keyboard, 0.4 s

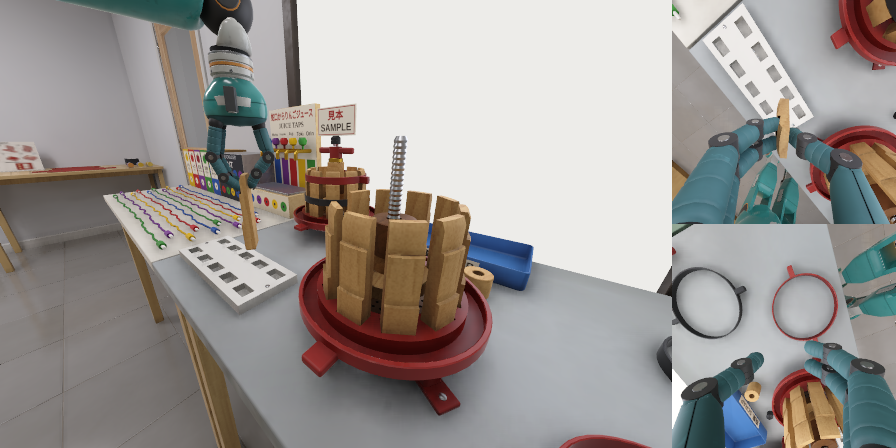R 254 39 90, 0 100 0, -88 0 -48, 44, tips 0 -31 145, 12 30 146, -12 30 147. L -156 60 386, -2 100 0, 98 2 21, 4, tips 0 10 145, 12 -11 147, -12 -12 146. Base. Head 27 20. Camera 252, 0 34 94, 100 0 0

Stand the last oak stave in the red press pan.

L> d95 r11 s51 e21 j1 x4
